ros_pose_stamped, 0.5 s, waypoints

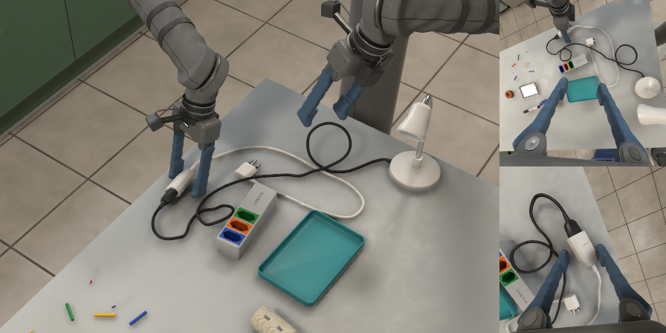R 602 -278 22, 25 -7 -97, -54 -84 -7, 58. L 609 -17 291, 2 -34 -94, -71 66 -26, 62. Camera 1643 142 1269, -66 -18 -73, -28 96 1
right_pose: {position: {x: 0.6018, y: -0.2782, z: 0.0217}, orientation: {x: 0.950, y: -0.283, z: 0.132, w: 0.000}}
right_gripper: {position: 0.0578}
left_pose: {position: {x: 0.6091, y: -0.0168, z: 0.2913}, orientation: {x: 0.378, y: -0.909, z: 0.165, w: 0.056}}
left_gripper: {position: 0.0622}

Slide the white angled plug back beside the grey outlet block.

right_pose: {position: {x: 0.5997, y: -0.2774, z: 0.0407}, orientation: {x: 0.950, y: -0.283, z: 0.131, w: 0.001}}
right_gripper: {position: 0.0618}
left_pose: {position: {x: 0.6092, y: -0.0169, z: 0.2913}, orientation: {x: 0.378, y: -0.909, z: 0.165, w: 0.056}}
